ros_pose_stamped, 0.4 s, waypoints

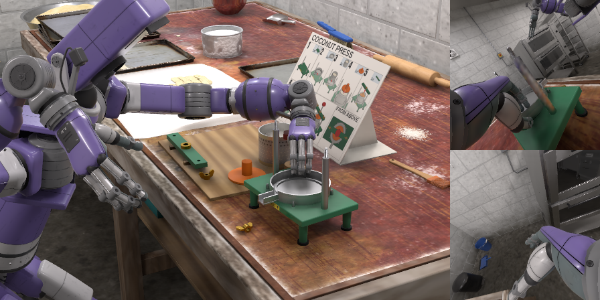R 302 -459 1177, 72 32 -61, 12 -93 -34, 96, tips 15 -12 123, 21 106 124, 4 106 125, -13 107 122. L 595 139 893, -4 -45 -89, 4 89 -45, 21, tips 15 -28 124, 21 -63 125, 4 -63 125, -12 -64 121. Base. Camera 482 -1534 1678, -3 92 -40, 100 3 -3
right_pose: {position: {x: 0.3022, y: -0.4586, z: 1.1771}, orientation: {x: -0.898, y: 0.013, z: -0.400, w: 0.182}}
right_gripper: {position: 0.0960}
right_thumb: {thumb_x: 0.0149, thumb_y: -0.0120, thumb_z: 0.1231}
right_index: {index_x: 0.0211, index_y: 0.1056, index_z: 0.1242}
right_middle: {middle_x: 0.0039, middle_y: 0.1063, middle_z: 0.1253}
right_ring: {ring_x: -0.0126, ring_y: 0.1067, ring_z: 0.1216}
left_pose: {position: {x: 0.5945, y: 0.1388, z: 0.8930}, orientation: {x: -0.021, y: -0.973, z: 0.231, w: 0.013}}
left_gripper: {position: 0.0209}
left_thumb: {thumb_x: 0.0150, thumb_y: -0.0275, thumb_z: 0.1240}
left_index: {index_x: 0.0211, index_y: -0.0635, index_z: 0.1254}
left_middle: {middle_x: 0.0041, middle_y: -0.0632, middle_z: 0.1253}
left_ring: {ring_x: -0.0121, ring_y: -0.0635, ring_z: 0.1213}
base: {forward: 0.0000, left: 0.0000, turn_left: 0.000}

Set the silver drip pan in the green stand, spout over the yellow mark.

right_pose: {position: {x: 0.3025, y: -0.4584, z: 1.1771}, orientation: {x: -0.898, y: 0.013, z: -0.399, w: 0.182}}
left_pose: {position: {x: 0.5959, y: 0.1464, z: 0.9328}, orientation: {x: -0.021, y: -0.973, z: 0.231, w: 0.013}}
left_gripper: {position: 0.0236}
left_thumb: {thumb_x: 0.0148, thumb_y: -0.0268, thumb_z: 0.1243}
left_index: {index_x: 0.0211, index_y: -0.0634, index_z: 0.1254}
left_middle: {middle_x: 0.0041, middle_y: -0.0633, middle_z: 0.1252}
left_ring: {ring_x: -0.0122, ring_y: -0.0636, ring_z: 0.1212}
